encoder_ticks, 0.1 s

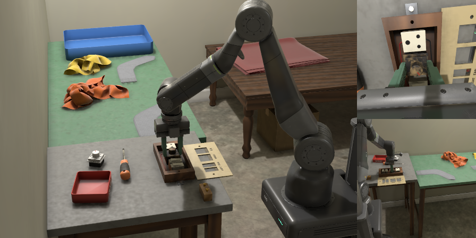R joints 22 34 94 0 52 68, 453 -233 44, 0 0 -100, -100 0 0, 41. Torso joints 385. Base. Camera 758 1290 960, -19 -87 -45, -98 22 -1
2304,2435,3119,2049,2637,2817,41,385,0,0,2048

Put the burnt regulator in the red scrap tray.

2304,2425,3114,2049,2654,2817,31,385,0,0,2048
